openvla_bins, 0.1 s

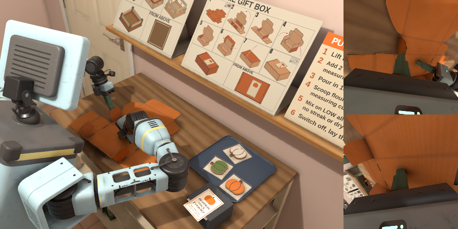R -225 99 1370, -43 36 83, 60 80 -4, 0. L -287 -37 1438, 28 87 41, 69 11 -71, 0. Base. Camera 1815, 0 -78 -63

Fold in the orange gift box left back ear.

128 128 128 128 128 128 0 135 135 125 128 128 128 0 128 128 128
